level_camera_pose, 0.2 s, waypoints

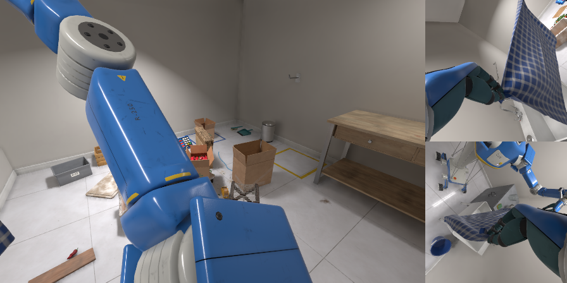R -478 9 310, -57 82 4, 41 33 -85, 0, tips 14 36 126, 22 49 125, 4 51 126. L -501 14 -266, -34 94 2, 61 23 -76, 0, tips 16 -40 125, 21 -52 126, 5 -52 125. Base. Head -86 25. Camera 1545, 0 42 91, 100 0 0
R381502328443582504541533415000t500500500i500500500m500500500 L375503184466594502561523424000t500500500i500500500m500500500 B500500500 E500500

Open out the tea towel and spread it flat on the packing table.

R380502327443582504541533415000t504525491i497488495m500493496 L374503183466594502561524424000t501481492i499513494m500505497 B485488456
